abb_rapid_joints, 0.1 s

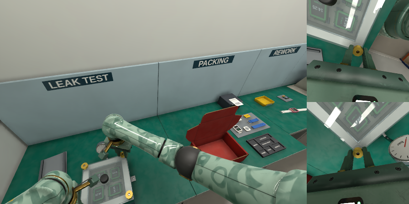R joints 45 -5 -49 65 69 -121 120, 470 9 97, 0 -1 -100, 52 85 -1, 26. L joints 38 45 -70 123 83 -111 -156, 302 179 96, 0 0 -100, -99 -13 0, 26. Torso joints 430. Base. Camera 120 -27 679, 73 -25 -63, -32 -95 0
T_ROB_R: MoveAbsJ [45.2,-5.2,-49.4,65.2,68.6,-120.8,119.5], vmax, fine, tool0;
T_ROB_R: g_MoveTo 25.9;
T_ROB_L: MoveAbsJ [38.2,45.1,-70.4,123.1,83.2,-111.1,-155.8], vmax, fine, tool0;
T_ROB_L: g_MoveTo 25.9;
Set_torso [430.4];
Set_base [0.0,0.0,0.0];

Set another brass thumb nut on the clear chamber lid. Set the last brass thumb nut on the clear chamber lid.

T_ROB_R: MoveAbsJ [43.7,-6.4,-46.3,65.6,66.3,-122.1,142.9], vmax, fine, tool0;
T_ROB_R: g_MoveTo 15.0;
T_ROB_L: MoveAbsJ [38.4,45.2,-70.7,123.1,83.1,-110.9,-161.7], vmax, fine, tool0;
T_ROB_L: g_MoveTo 40.9;
Set_base [-0.1,-0.1,0.0];
